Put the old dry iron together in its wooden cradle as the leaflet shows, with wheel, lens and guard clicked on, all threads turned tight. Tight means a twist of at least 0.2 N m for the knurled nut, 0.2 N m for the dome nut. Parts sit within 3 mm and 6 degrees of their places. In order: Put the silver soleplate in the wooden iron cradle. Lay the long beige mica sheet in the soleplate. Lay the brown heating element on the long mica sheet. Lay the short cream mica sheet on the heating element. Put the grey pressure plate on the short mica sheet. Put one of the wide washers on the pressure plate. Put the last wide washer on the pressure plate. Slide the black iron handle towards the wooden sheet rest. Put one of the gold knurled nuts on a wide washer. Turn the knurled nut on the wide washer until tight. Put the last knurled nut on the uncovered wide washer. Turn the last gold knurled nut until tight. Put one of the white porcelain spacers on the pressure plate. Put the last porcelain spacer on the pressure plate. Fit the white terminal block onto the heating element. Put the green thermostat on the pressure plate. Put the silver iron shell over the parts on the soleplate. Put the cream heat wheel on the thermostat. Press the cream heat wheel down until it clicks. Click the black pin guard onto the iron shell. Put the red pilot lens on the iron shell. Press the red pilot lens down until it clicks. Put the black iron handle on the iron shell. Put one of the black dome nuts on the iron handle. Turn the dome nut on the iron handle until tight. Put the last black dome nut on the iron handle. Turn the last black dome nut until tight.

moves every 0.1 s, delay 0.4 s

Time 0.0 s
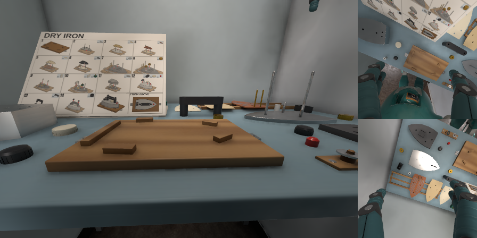C516 R581446346501600500410500457126t500425646i512574647m488574647e603415280 L475456311500600500590500543126t500575645i512426647m488426647e421418263 E474516

hold
R500498500 L500497500
R500492499e498490497 L500491499e500499503
R501484499501500500500e497479494 L501484499501500500500e499495504
R501477499e496473494 L500478499e501488503
R501473498e495472495 L500473499e504484501
R500472499501500501500e495472496 L501472499500500501500e505481499
R501475499e497473496 L501476499e504480498
R501477499e497474496 L501477499e504480497
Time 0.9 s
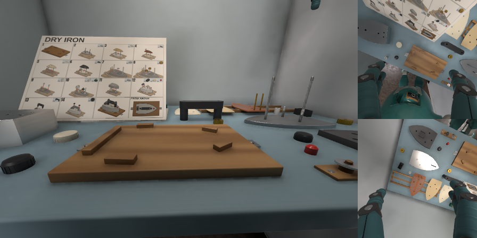C516 R581445345500600501410501457126t500425646i512574647m488574647e602413278 L475455310500600501590500543126t500575645i512426647m488426647e422421263 E474516

R500478499e497474496 L500478500501500500500e504480496
R500479499e498474496 L500479500e503479494
R501479499e498473495 L500479499e505479494
R501478500501500500500e496472495 L500478499e507479493
R501479500e495472495 L500480500e508479492
